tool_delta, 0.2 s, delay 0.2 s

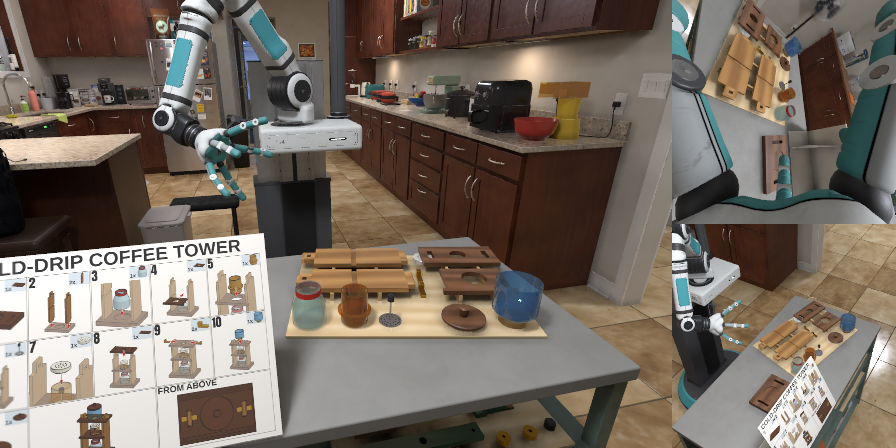R -219 218 938, 84 40 -36, -39 0 -92, 158, tips 0 -118 127, 112 -37 129, 53 73 147, -53 73 147, -111 -36 130. Base. Camera 502, -1 37 93, 100 2 0

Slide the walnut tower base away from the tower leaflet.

R462563535509466508500t500500500i500500500l499499499
